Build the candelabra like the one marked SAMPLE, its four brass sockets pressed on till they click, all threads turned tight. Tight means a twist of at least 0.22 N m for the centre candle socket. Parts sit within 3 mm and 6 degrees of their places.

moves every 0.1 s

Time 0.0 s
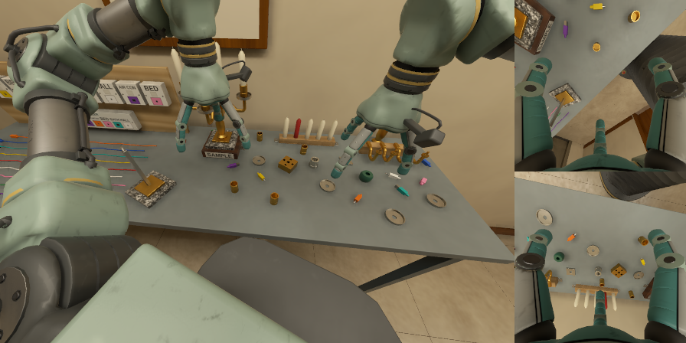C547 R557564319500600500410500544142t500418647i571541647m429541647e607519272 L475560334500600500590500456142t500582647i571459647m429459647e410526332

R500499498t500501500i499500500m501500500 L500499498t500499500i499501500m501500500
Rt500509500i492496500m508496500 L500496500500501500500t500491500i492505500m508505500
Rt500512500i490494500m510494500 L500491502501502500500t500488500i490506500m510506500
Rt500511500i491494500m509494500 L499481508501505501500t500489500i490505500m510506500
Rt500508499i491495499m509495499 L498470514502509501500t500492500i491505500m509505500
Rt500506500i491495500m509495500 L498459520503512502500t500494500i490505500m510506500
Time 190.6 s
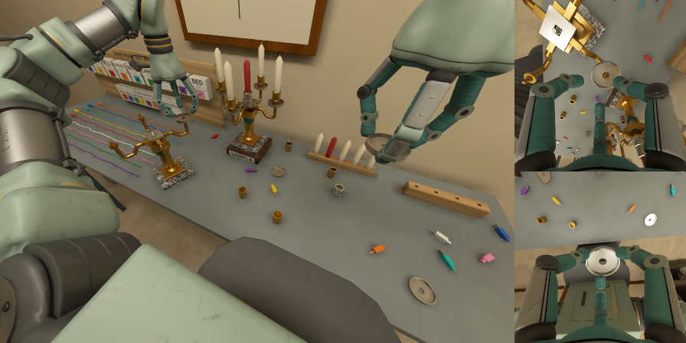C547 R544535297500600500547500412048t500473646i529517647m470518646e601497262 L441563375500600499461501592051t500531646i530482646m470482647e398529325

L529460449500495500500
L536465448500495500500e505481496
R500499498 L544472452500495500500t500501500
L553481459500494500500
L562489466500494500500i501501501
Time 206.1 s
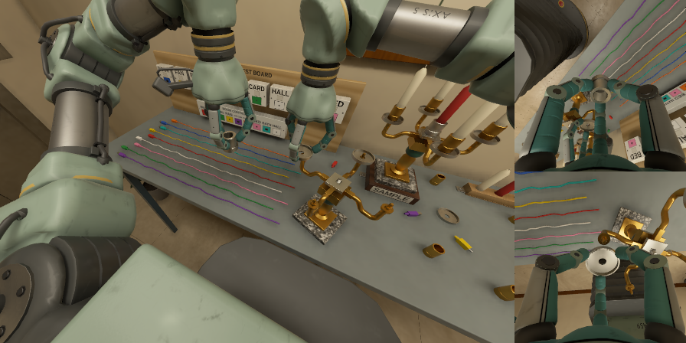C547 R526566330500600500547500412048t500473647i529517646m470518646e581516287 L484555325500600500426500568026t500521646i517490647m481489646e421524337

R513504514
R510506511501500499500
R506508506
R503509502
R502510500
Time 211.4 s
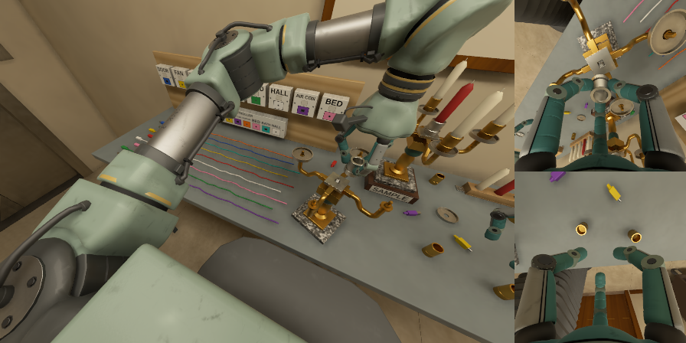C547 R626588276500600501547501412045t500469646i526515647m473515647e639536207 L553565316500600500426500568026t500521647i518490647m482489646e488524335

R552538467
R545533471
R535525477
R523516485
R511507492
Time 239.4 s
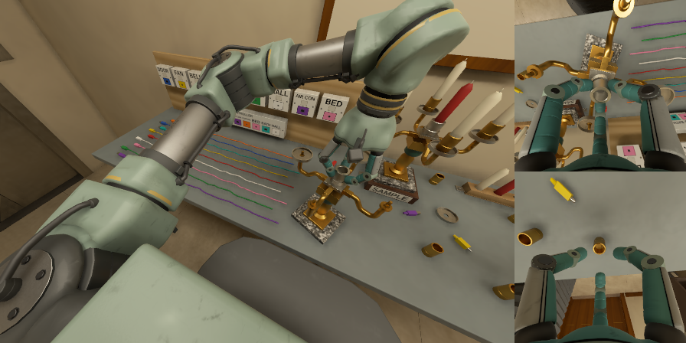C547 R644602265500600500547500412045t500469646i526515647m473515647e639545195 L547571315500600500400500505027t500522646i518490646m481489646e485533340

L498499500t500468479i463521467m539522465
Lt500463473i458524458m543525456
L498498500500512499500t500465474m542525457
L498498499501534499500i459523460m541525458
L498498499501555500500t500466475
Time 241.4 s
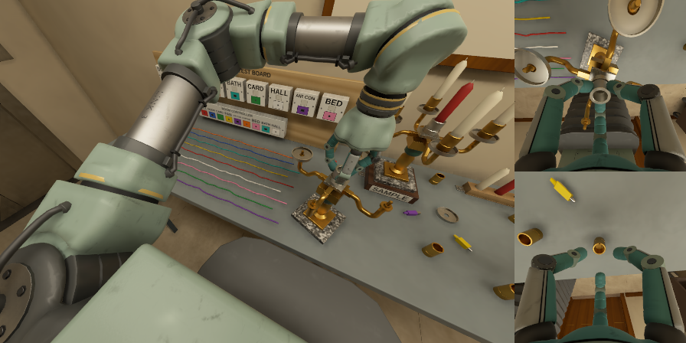C547 R644602265500600500547500412045t500469646i526515647m473515647e639544194 L547571315500600500600500494023t500519644i516490644m483490645e479516336

L498497499500576500500
L498497499500576500500
L498497499501576500500
L498497499500576500500
L498497499500576500500
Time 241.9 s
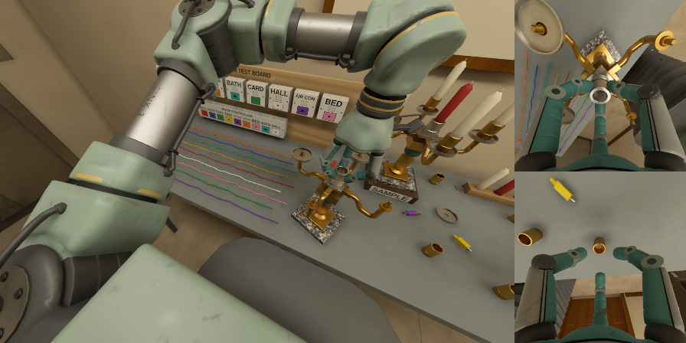C547 R644602265500600500547500412045t500469646i526515647m473515647e639545194 L547572315500600500546500411023t500519644i516490644m483490645e479513334

L498497500500576500500
L498497500500576500500
L498497500500577500500
L498497500500576500500
L498497500500576500500
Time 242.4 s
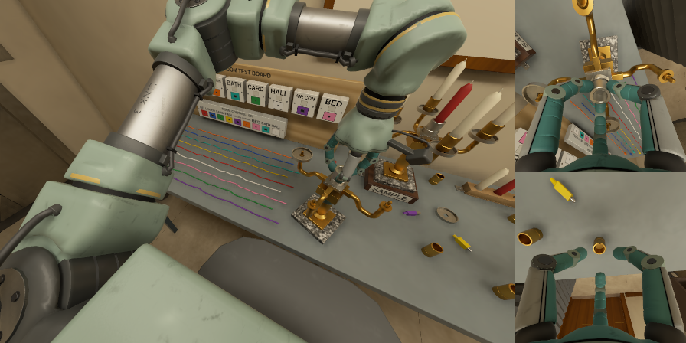C547 R644602265500600501547500412045t500469646i526515647m473515647e639545195 L547572315500600500447500415023t500519644i516490644m483490645e479511333

L498497500500564500500
L498497500500542500500
hold
hold
hold
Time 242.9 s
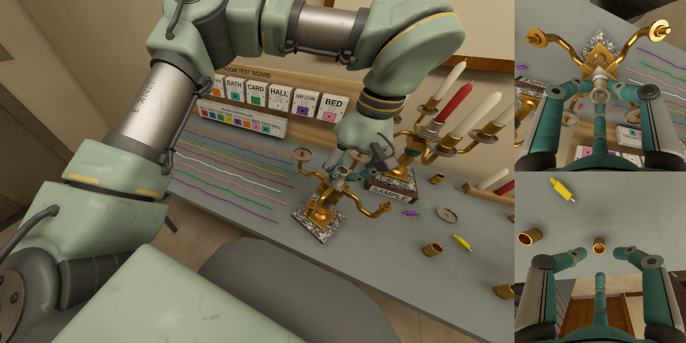C547 R644602265500600500547500412045t500469646i526515647m473515647e639545195 L547572315500600500409500458023t500519644i516490644m483490645e478510333

hold
Lt500473484i467520473m535520471
Lt500490496i487508494m514508493
Lt500501500i500500501m499500500
Lt500502500i501499500m498499500
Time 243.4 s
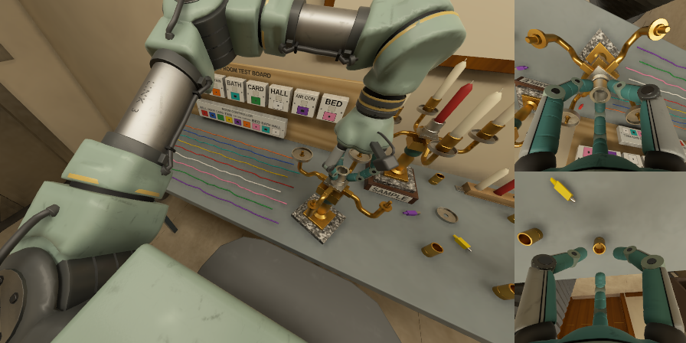C547 R644602265500600500547500412045t500469646i526515647m473515647e639545195 L547571315500600500409500458025t500521645i518490645m482489646e478510333

Lt500503499i502498499m498499499
Lt500503499i502498499m497498499
Li502498499
Lt500501500
L498499499500497500500t500501501i502499501m498499501
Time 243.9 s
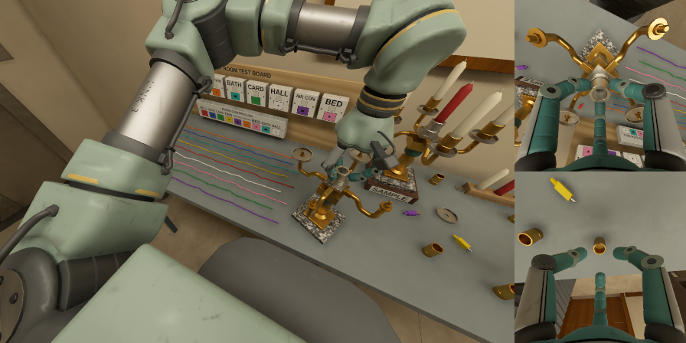C547 R644602265500600500547500412045t500469646i526515647m473515647e639545195 L547571315500600500409500458033t500524644i521487644m479487645e479510333

L498499499500477500500t500503501i503499501m497499501e502506502
L498499499500455500500t500504502i504499502m497498502
L499499499500437499500i503499501m497499501
L499499500500429499500t500503501m498499501
L499499499500426499500i502499500
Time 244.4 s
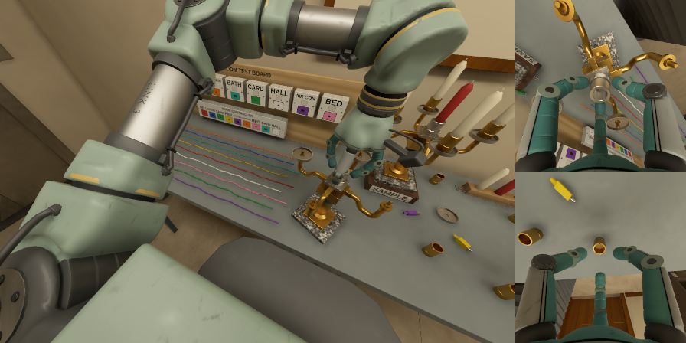C547 R644602265500600500547500412045t500469646i526515647m473515647e639545195 L547571315500600500446500416041t500528646i525486646m475486646e479511334

L498499499500424500500
L498499499500424500500
L498499499500424500500
L499499499500424499500
L499498499500424499500e503510504
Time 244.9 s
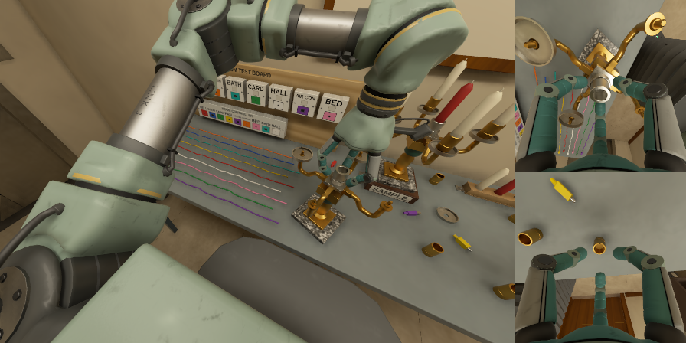C547 R644602265500600501547500412045t500469646i526515647m473515647e639545195 L547571315500600500545500410043t500530646i526485646m475485647e479513334

L498498500500424500500
L498499500500424500500
L498499500500424500500
L499499499500424500500
L498499499500424500500
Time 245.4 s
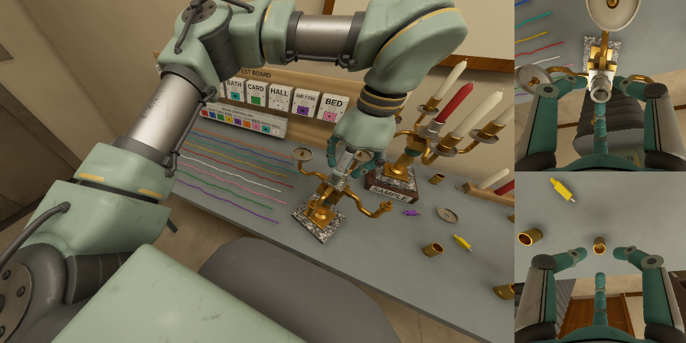C547 R644602265500600500547500412045t500469646i526515647m473515647e639545195 L547571315500600500600500493043t500530646i526485646m475485647e480516336

L499499499500424500500
L499499499500424499500e504512504
L498499499500424500500
L498499499500425500500
L498499500500424500500
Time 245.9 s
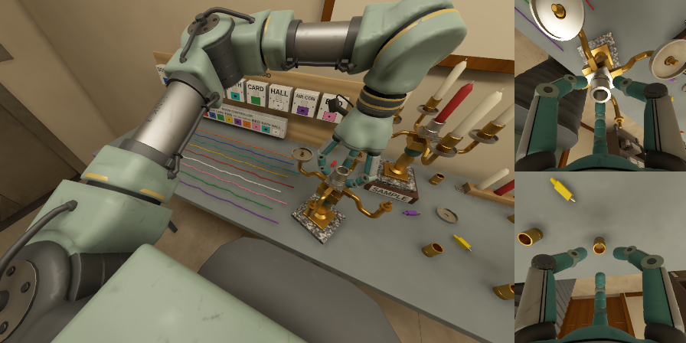C547 R644602265500600500547500412045t500469646i526515647m473515647e639545195 L547571315500600500557500582043t500530646i526485646m475485647e480520337

L499499499500424500500
L499499499500424500500e506515503
L499498499500424500500
L498499499500424500500
L498499500500424500500
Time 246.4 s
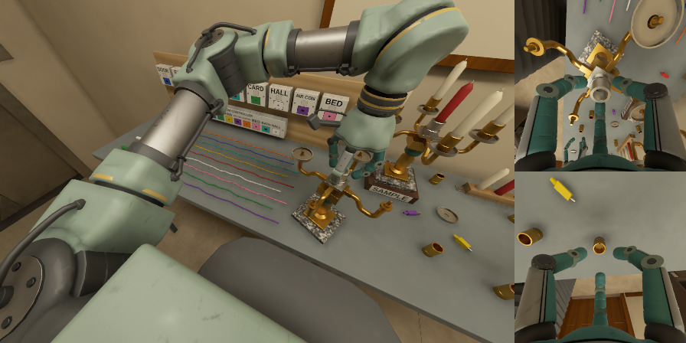C547 R644602265500600500547500412045t500469646i526515647m473515647e639545195 L547571315500600500459500591043t500530646i526485646m475485647e482525338

L498499500500425500500
L498499500500425500500e508517502
L499499499500428500500
L499499499500447500500
L499499499500469500500
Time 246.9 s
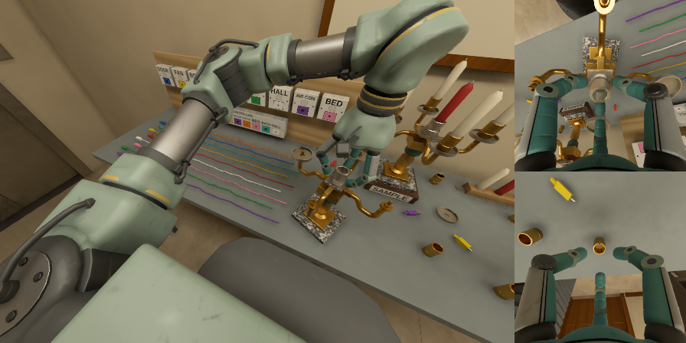C547 R644601265500600500547500412045t500469646i526515647m473515647e639544195 L547571315500600500401500517043t500530646i526485646m475485647e484531339

hold
Lt500497500i497502500m504502500
Lt500489500i491505500m510506500
Lt500489500i491505500m510506500
Lt500493500i491505500m505503499
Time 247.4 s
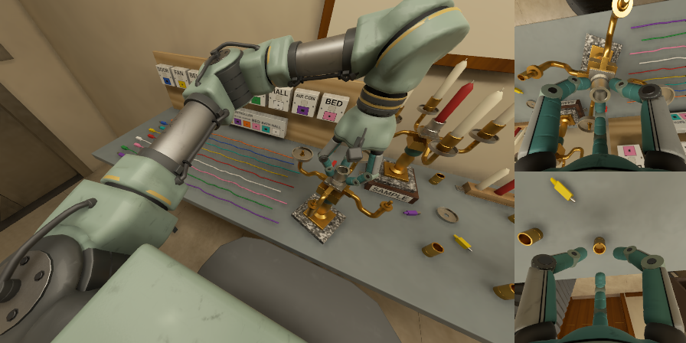C547 R644601265500600501547500412045t500469646i526515647m473515647e639544195 L547571315500600500400500506028t500522647i520488646m481489647e484532339

Lt500501500i496502500m500500499
Lt500492497i491505496m512507495
Lt500478488i475515483m529517482
Lt500472484i469518476m534520475
Lt500474485i470517478m532519476
L498500499t500475487i471516480m530518478
L498502499501504500500
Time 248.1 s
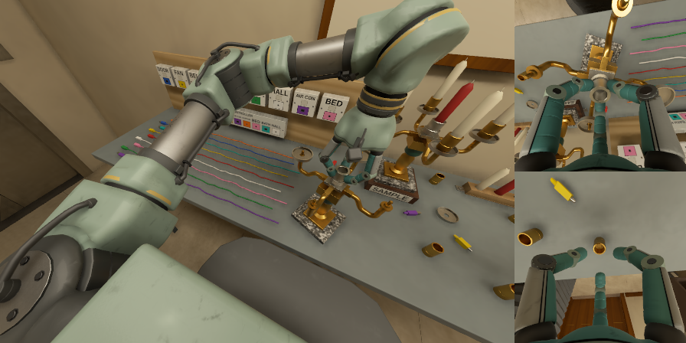C547 R644601265500600500547500412045t500469646i526515647m473515647e639544195 L547571315500600500400500506023t500520646i517490646m483490646e484532339

L498503499500522500500t500476487
L498503499500544500500t500474485i470517478m532520476
L498502500500561500500t500472483i467519474m535521472
L498502500500570500500t500469480i465521470m539522467
L498502500500573500500t500467478i463522467m540523464
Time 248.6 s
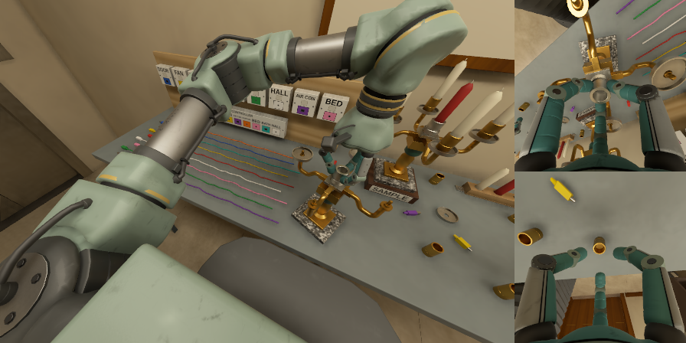C547 R644601265500600501547500412045t500469646i526515647m473515647e639545195 L547571315500600500418500557023t500519646i516490645m483491646e483528339

L499502500500574500500i463523467m541523464
L499502499500575501500t500467478i463523466m541524463
L499502499500575501500m542524462e499490497
L499502499500575501500i462523465
L498502499500575500500
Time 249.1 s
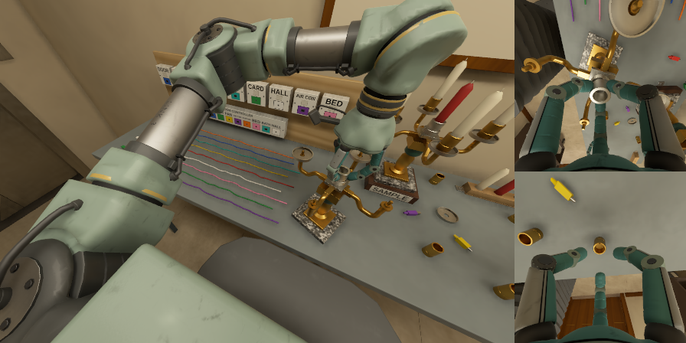C547 R644601265500600500547500412045t500469646i526515647m473515647e639545195 L547571315500600500504500600023t500519645i516490645m483490646e481523338

L498502499500575500500
L498502499500575500500
L498502499500575501500
L498502499500575501500
L498502499500575501500
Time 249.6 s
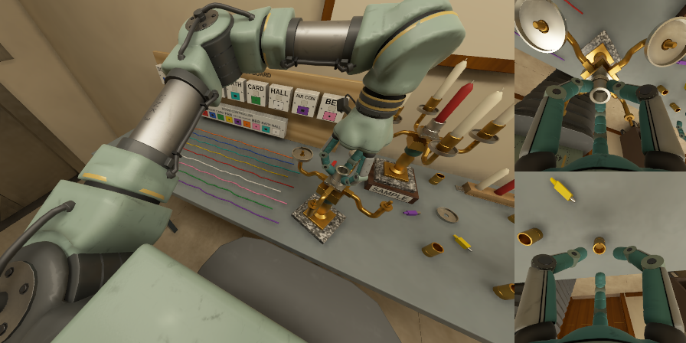C547 R644602265500600500547500412045t500469646i526515647m473515647e639545195 L547571315500600500587500550023t500519645i516490645m483491646e480518337

L498501499500574500500e501496498
L498501499500574500500
L498501499500575500500
L498501499500575500500
L498501499500575500500i463524466m542522463
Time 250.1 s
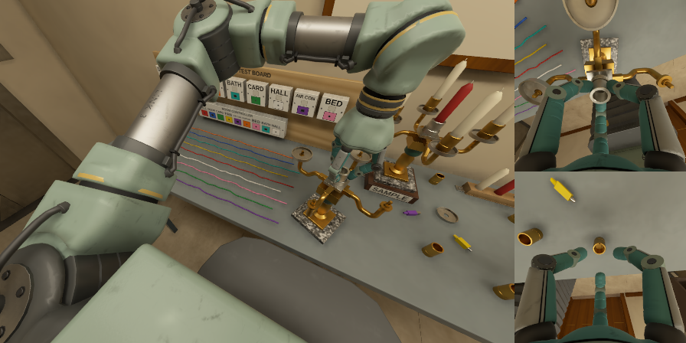C547 R644602265500600500547500412045t500469646i526515647m473515647e639545195 L547571315500600500589500454023t500519645i516489645m482491646e479515335

L498501499501575500500
L498501499501571500500
L498501499500553500500
L498501500500531500500
Li463525465m542523462
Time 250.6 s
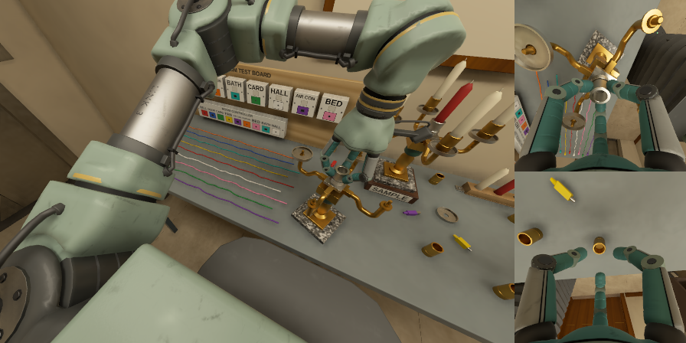C547 R644602265500600501547500412045t500469646i526515647m473515647e639545195 L547572315500600500526500404023t500519645i516489645m483491646e479513334

hold
hold
hold
L498501500500507500500
L498501500500513500500
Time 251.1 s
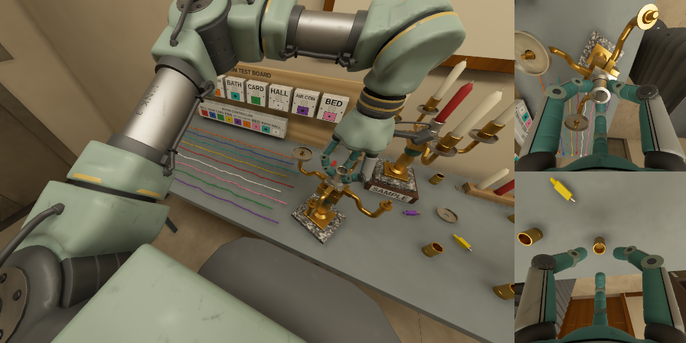C547 R644602265500600501547500412045t500469646i526515647m473515647e639545195 L547572315500600500521500402023t500519645i516490645m483491646e479512334

L498501500500518500500
L498501500500521500500
L498501500500521500500
L498501500500522500500
L498501500500522500500
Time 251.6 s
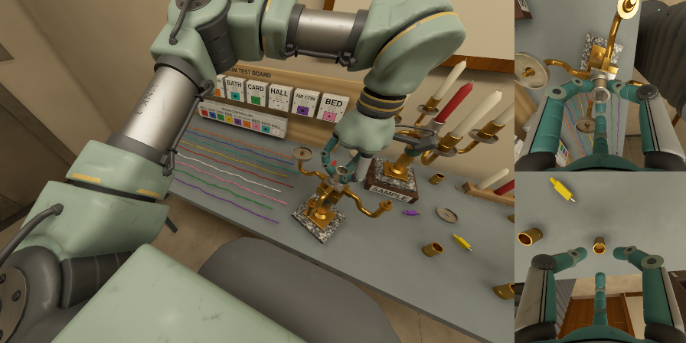C547 R644602265500600501547500412045t500469646i526515647m473515647e639545195 L547572315500600500496500400023t500519645i516490645m483491646e479512334

L498501500500522500500
L498501500500521500500i464526465m542522462
L498501500500521500500
L498501500500521499500
L498501500500522499500
